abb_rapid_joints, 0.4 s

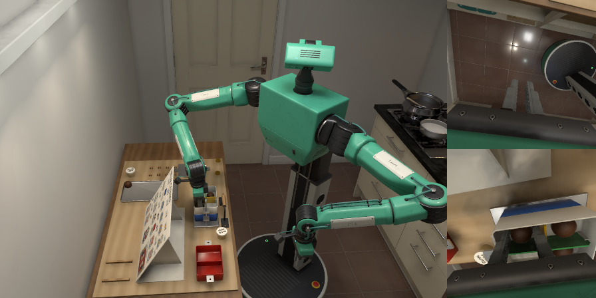R joints 72 44 -104 111 -109 67 -75, 465 -169 98, -6 8 -100, -55 -84 -3, 41. L joints 105 78 -121 123 83 -74 12, 439 397 242, 0 0 -100, -55 -83 0, 14. Torso joints 827. Base. Camera 1186 878 1308, -52 -64 -57, -78 62 2
T_ROB_R: MoveAbsJ [71.6,43.6,-104.2,111.1,-108.6,67.3,-75.3], vmax, fine, tool0;
T_ROB_R: g_MoveTo 40.6;
T_ROB_L: MoveAbsJ [104.7,77.6,-121.1,123.3,83.1,-74.2,12.2], vmax, fine, tool0;
T_ROB_L: g_MoveTo 14.0;
Set_torso [827.4];
Set_base [0.0,0.0,0.0];

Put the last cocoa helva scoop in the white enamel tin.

T_ROB_R: MoveAbsJ [76.4,52.4,-101.9,118.4,-104.5,71.3,-78.5], vmax, fine, tool0;
T_ROB_L: MoveAbsJ [104.8,77.6,-121.0,123.4,83.1,-74.3,12.3], vmax, fine, tool0;
Set_base [0.1,0.0,0.0];
